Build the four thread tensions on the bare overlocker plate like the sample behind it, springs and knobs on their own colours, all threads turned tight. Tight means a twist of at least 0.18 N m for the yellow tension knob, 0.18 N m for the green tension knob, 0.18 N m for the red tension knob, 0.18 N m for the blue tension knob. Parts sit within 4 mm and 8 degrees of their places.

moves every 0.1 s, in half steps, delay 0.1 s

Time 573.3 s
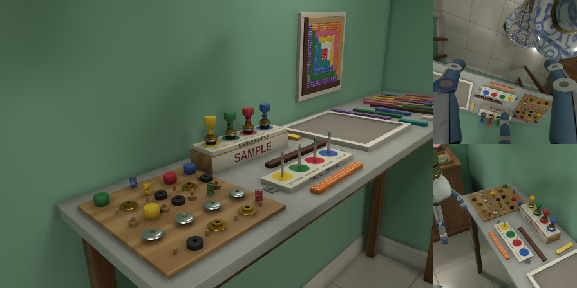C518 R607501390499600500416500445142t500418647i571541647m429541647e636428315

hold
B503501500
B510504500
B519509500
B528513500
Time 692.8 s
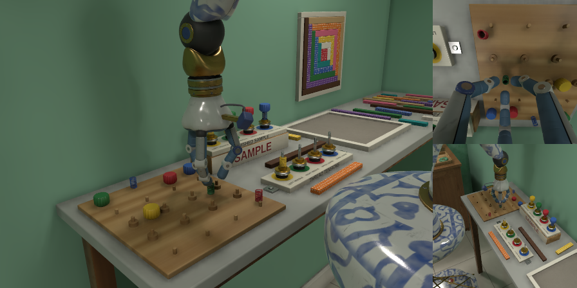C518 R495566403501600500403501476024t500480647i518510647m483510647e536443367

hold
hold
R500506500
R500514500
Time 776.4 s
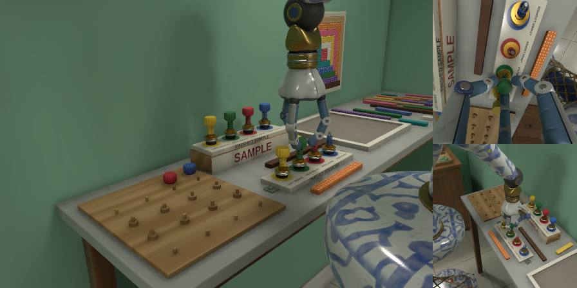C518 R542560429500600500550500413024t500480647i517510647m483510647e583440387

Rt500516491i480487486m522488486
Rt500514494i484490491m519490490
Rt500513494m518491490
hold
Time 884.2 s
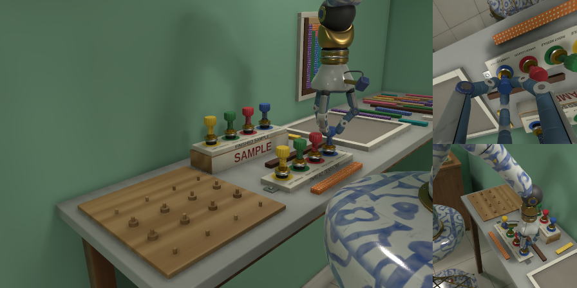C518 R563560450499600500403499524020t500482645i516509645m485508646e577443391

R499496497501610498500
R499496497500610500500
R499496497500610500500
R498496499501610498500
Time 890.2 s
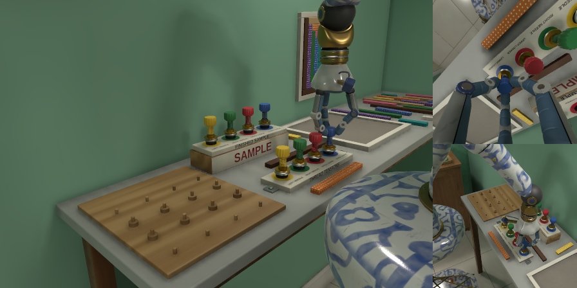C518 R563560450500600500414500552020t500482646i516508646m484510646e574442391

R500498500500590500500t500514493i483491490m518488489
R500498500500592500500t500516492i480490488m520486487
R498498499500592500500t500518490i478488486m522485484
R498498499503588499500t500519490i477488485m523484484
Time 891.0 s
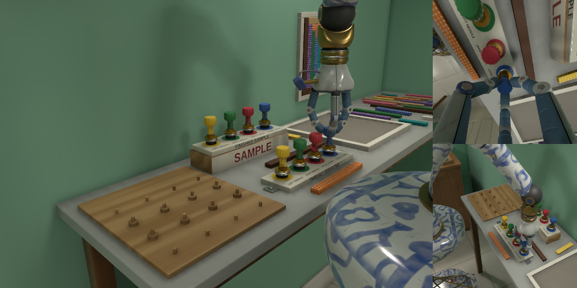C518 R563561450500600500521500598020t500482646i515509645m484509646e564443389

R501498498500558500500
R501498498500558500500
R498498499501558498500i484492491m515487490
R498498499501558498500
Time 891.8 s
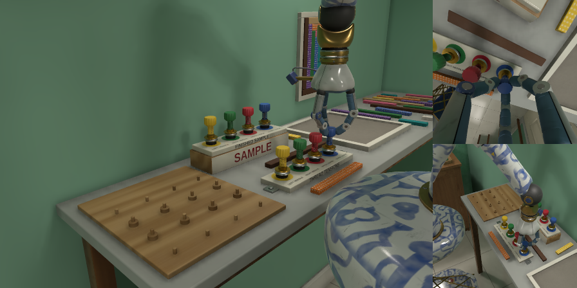C518 R563561450500600501584500555020t500482646i517508646m485510646e558444389

R498498499500540500500
R499498502500528500500m520481485
R499498502500522500500
R500500500500500500500t500518490i473491484m519481485
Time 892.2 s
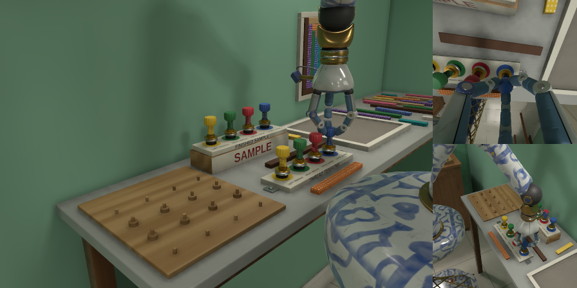C518 R563561450500600500595500530020t500483645i518507646m486510645e556445388

hold
hold
hold
hold
R500500500500510500500i473492484m519481485
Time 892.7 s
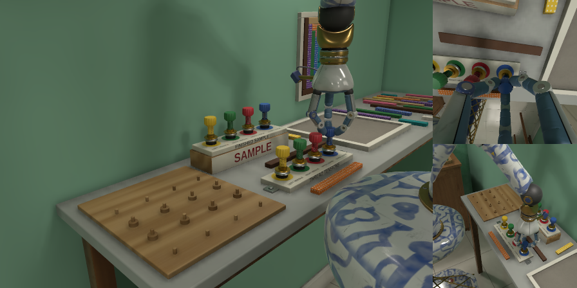C518 R563561450500600500595500532020t500483645i517508646m485510645e556445388

R500500500500520500500
R500498500500524500500
R500498500500524500500
R500500500500524500500
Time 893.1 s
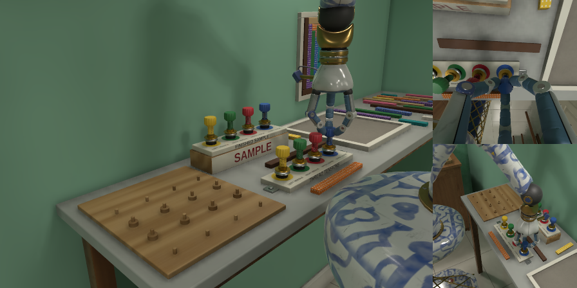C518 R563561450501600500597500522020t500483645i517508646m485510645e555445388

R500500500500524500500
R500498500500520500500
R500498500500514500500i472493483m519480485
R500500500502510501500
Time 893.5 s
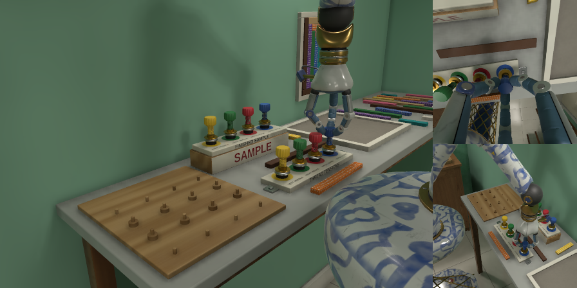C518 R563561450501600500600499507020t500483645i517507646m485509645e553446388

R500498500502510501500
R500500500500500500500
R500500500
Rt501518490i472494484m518480485
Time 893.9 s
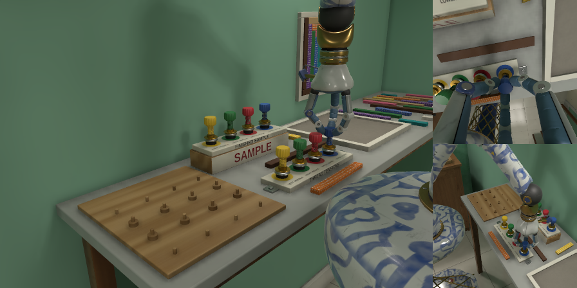C518 R563561450500600500600500503020t500483645i517508646m485509645e553446388

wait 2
R500496500t501515493i477492488m517486489
R500494500t500506498i491498497m506493497
Rt500499500i500501500m499500500
Ri501501500m499500500
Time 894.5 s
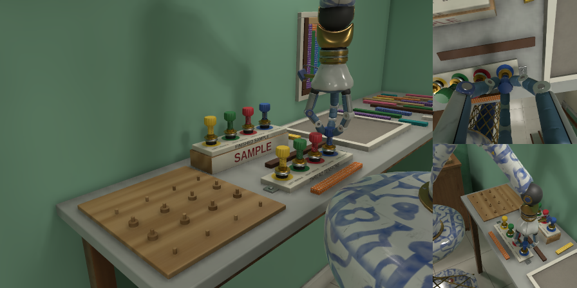C518 R563560450501600500600499504021t500482646i518508646m484509646e553446388

R500496500500500500500t500499499m499500499
R500498500t500498499i501501499m499500499
Rt500497499i502502499m497501499
Rt500497500
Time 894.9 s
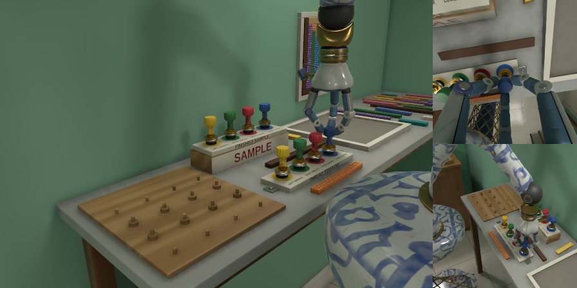C518 R563560450501600500600499505026t500479645i519509646m482510645e553445388

R500498500i503502500m497502500
R500488500t500492501i507505501m492505501
R499470497t500491501i507505501m492505501
R502444489t500492501
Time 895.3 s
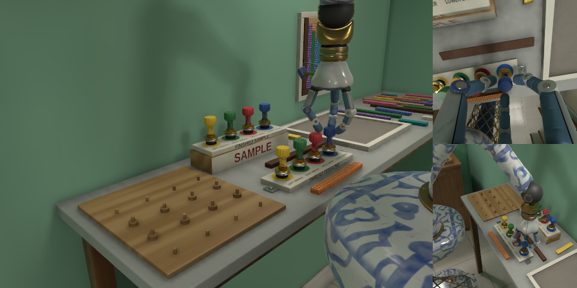C518 R563558450501600500600499504038t500473646i524513646m476514646e553445387

R504422479
R508414462i502502500
R512422453i501501500
R509448461
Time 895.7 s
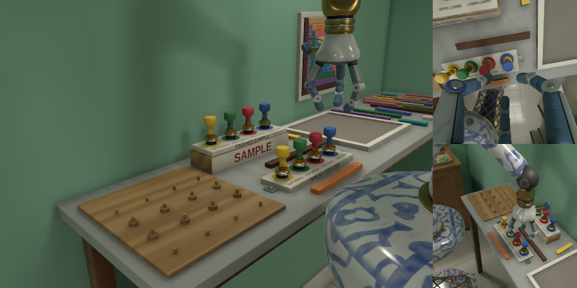C518 R564543444500600501600500505049t500467646i528516646m472516646e557438377

R506474477
R503492492
R499498497
hold
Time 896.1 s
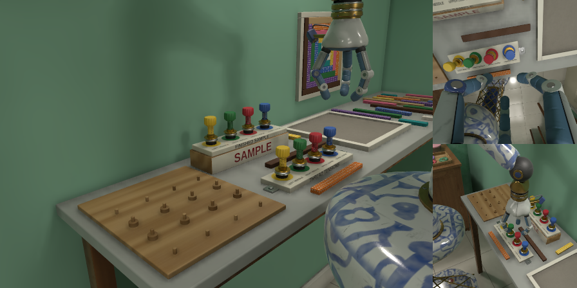C518 R565538440500600500600500505049t500467646i529516646m472516646e562434370

hold
hold
hold
hold
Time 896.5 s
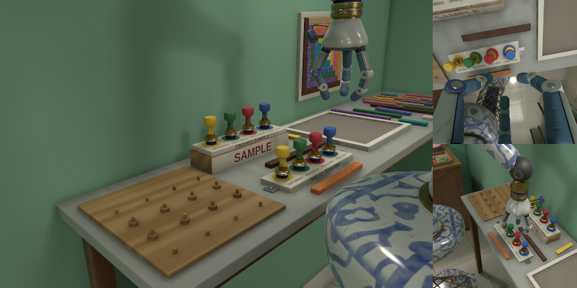C518 R565538440501600500600499505049t500467646i529516646m472516646e562434370

hold
hold
hold
hold
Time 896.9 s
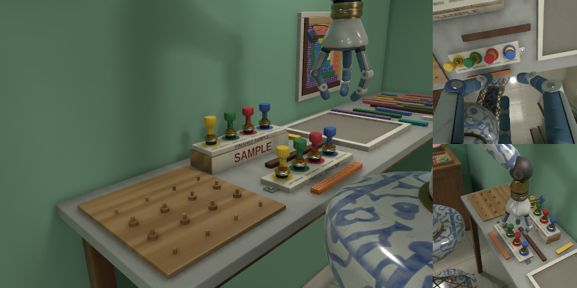C518 R565538440501600500600499505049t500467646i529516646m472516646e562434370

done
